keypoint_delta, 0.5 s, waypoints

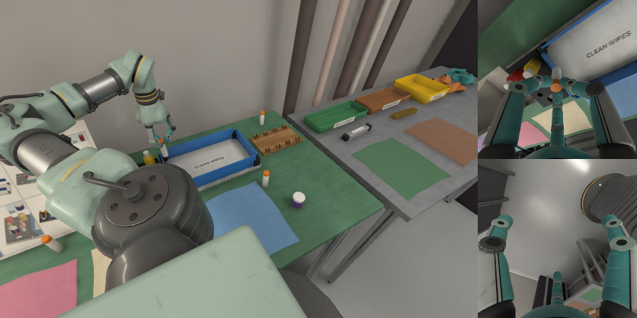R 466 276 -442, 0 100 0, -47 0 88, 142, tips 0 -82 147, 71 41 147, -71 41 147. L -256 465 550, -1 100 1, 90 0 44, 14, tips 0 13 146, 15 -8 146, -13 -7 146. Base. Head 62 45. Camera 617, 0 71 71, 100 0 0

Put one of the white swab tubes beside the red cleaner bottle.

R500500500499500500499500500 L417521426487499494513499505t500490495i487507493m513508492 B500500500
